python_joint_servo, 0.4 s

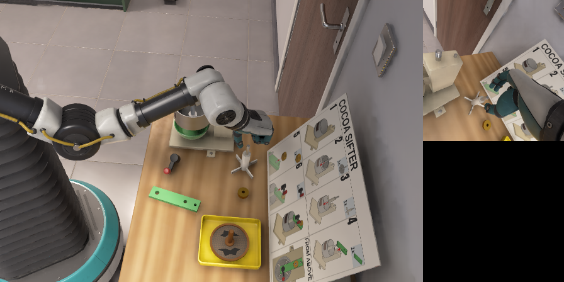R joints 42 19 66 19 -72 -8, 635 -386 128, 0 0 -100, 100 0 0, 38, tips 15 20 125, 24 73 125, 6 73 125, -10 40 66, -21 39 60. Torso joints 404. Base. Camera 244 -880 924, 30 53 -79, 90 -44 4
arm.servo_j([0.731, 0.327, 1.159, 0.337, -1.251, -0.133])
arm.gripper.move(0.038)
arm.move_thumb(0.015, 0.020, 0.125)
arm.move_index(0.024, 0.073, 0.125)
arm.move_middle(0.006, 0.073, 0.125)
arm.move_ring(-0.010, 0.040, 0.066)
arm.move_little(-0.021, 0.039, 0.060)
torso.move(0.404)
base.move(0.000, 0.000, 0.000)

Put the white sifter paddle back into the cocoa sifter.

arm.servo_j([0.712, 0.311, 1.070, 0.336, -1.146, -0.159])
arm.move_thumb(0.015, 0.021, 0.125)
